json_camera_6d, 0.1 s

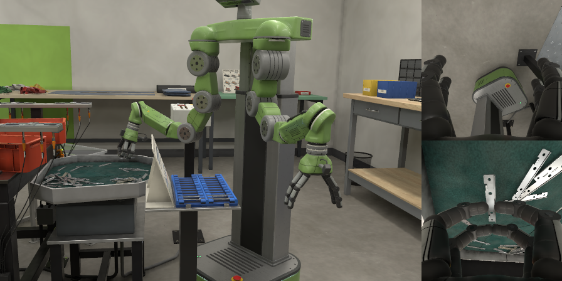R -435 86 2018, -32 95 3, 45 18 -88, 6, tips 18 -11 131, 18 11 130, -18 6 130, -18 -6 130. L 306 185 1219, -2 98 18, -99 0 -11, 126, tips 18 74 147, 18 -74 147, -18 -74 147, -18 74 147. Base. Camera 514, 2 -98 -18
{"right": {"position": [-0.435, 0.086, 2.018], "rotation": [0.834, 0.272, 0.480, 0.447, 0.177, -0.877], "gripper": 0.006, "thumb": [0.018, -0.011, 0.131], "index": [0.018, 0.011, 0.130], "middle": [-0.018, 0.006, 0.130], "ring": [-0.018, -0.006, 0.130]}, "left": {"position": [0.306, 0.185, 1.219], "rotation": [0.105, 0.183, -0.977, -0.994, -0.003, -0.107], "gripper": 0.126, "thumb": [0.018, 0.074, 0.147], "index": [0.018, -0.074, 0.147], "middle": [-0.018, -0.074, 0.147], "ring": [-0.018, 0.074, 0.147]}, "base": [0.000, 0.000, 0.000]}

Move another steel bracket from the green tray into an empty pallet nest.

{"right": {"position": [-0.459, 0.086, 1.959], "rotation": [0.843, 0.283, 0.457, 0.423, 0.176, -0.889], "gripper": 0.000, "thumb": [0.018, -0.008, 0.129], "index": [0.018, 0.007, 0.128], "middle": [-0.018, 0.004, 0.129], "ring": [-0.018, -0.003, 0.128]}, "left": {"position": [0.306, 0.185, 1.218], "rotation": [0.105, 0.185, -0.977, -0.994, -0.003, -0.107], "gripper": 0.126, "thumb": [0.018, 0.074, 0.147], "index": [0.018, -0.074, 0.147], "middle": [-0.018, -0.074, 0.147], "ring": [-0.018, 0.074, 0.147]}, "base": [0.000, 0.000, 0.000]}
